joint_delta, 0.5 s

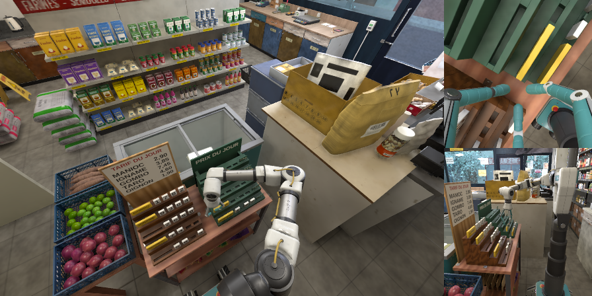R joints 76 59 -90 114 -105 79 56, 432 -210 145, 8 1 -100, -100 -1 -8, 29, tips 0 -21 199, 18 11 200, -18 11 200. Torso joints 462. Base. Camera 44 -51 1184, 56 -33 -76, -51 -86 0

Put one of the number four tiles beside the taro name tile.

R503297505482461553683501t500500500i500501500m500500500 T499 B500500500
